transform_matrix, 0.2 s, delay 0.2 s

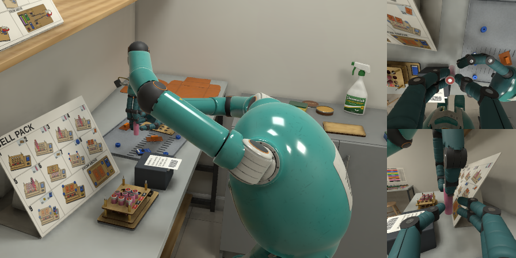R 505 -76 148, 30 95 1, 95 -30 2, 22, tips 0 -21 146, 12 19 147, -12 19 147. L 507 -56 188, 1 7 -100, -9 -99 -7, 8, tips 0 14 145, 12 -11 147, -12 -13 146. Base. Camera 27 1426 858, 17 -90 -41, -98 -21 6
right matrix: -0.020 0.953 0.302 0.505 -0.001 -0.302 0.953 -0.076 1.000 0.019 0.007 0.148; gripper: 0.022; thumb: 0.000 -0.021 0.146; index: 0.012 0.019 0.147; middle: -0.012 0.019 0.147
left matrix: 0.996 -0.086 0.006 0.507 -0.086 -0.994 0.074 -0.056 0.000 -0.074 -0.997 0.188; gripper: 0.008; thumb: 0.000 0.014 0.145; index: 0.012 -0.011 0.147; middle: -0.012 -0.013 0.146
base: 0.000 0.000 0.000

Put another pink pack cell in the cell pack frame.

right matrix: -0.268 0.921 0.283 0.487 0.226 -0.225 0.948 -0.125 0.937 0.317 -0.148 0.143; thumb: 0.000 -0.020 0.146; index: 0.012 0.019 0.146; middle: -0.012 0.018 0.146
left matrix: 0.996 -0.085 0.005 0.503 -0.086 -0.994 0.074 0.009 -0.001 -0.074 -0.997 0.190; gripper: 0.000; thumb: 0.000 0.006 0.142; index: 0.012 -0.005 0.145; middle: -0.012 -0.008 0.144
